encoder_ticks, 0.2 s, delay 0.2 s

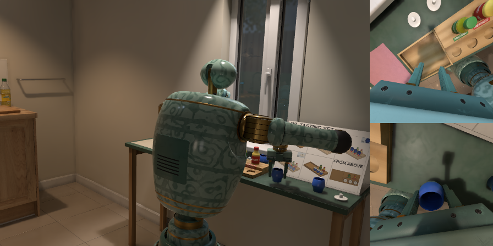R joints 93 51 -90 129 114 -106 83, 407 -188 827, -1 0 -100, 49 -87 -1, 56. L joints 105 48 -78 112 140 -127 63, 487 214 957, 1 0 -100, -71 -70 -1, 38. Torso joints 215. Base. Camera -964 -848 1314, 72 67 -17, 68 -73 3
3111,2623,1022,3514,3345,837,2992,56,3244,2595,1163,3318,3641,607,2769,38,215,0,0,2048

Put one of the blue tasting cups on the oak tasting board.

3181,2480,1012,3452,3416,821,3078,49,3238,2703,1172,3352,3656,593,2704,38,215,0,0,2048
